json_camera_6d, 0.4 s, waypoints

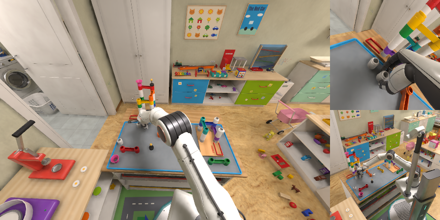R -176 146 1039, 1 74 68, -14 -67 73, 30, tips 22 41 176, 33 93 178, 9 92 177, -14 57 90, -30 56 81. Base. Camera 1633, 0 -74 -68
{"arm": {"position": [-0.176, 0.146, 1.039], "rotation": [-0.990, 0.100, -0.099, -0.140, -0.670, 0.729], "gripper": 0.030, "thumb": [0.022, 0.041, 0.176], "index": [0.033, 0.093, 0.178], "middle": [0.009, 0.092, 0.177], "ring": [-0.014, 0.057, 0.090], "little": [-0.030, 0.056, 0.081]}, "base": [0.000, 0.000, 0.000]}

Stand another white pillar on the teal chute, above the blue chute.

{"arm": {"position": [-0.174, 0.137, 1.030], "rotation": [-0.990, 0.099, -0.099, -0.140, -0.670, 0.729], "gripper": 0.015, "thumb": [0.022, 0.051, 0.174], "index": [0.033, 0.088, 0.177], "middle": [0.009, 0.087, 0.176], "ring": [-0.014, 0.058, 0.083], "little": [-0.030, 0.057, 0.075]}, "base": [0.000, 0.000, 0.000]}
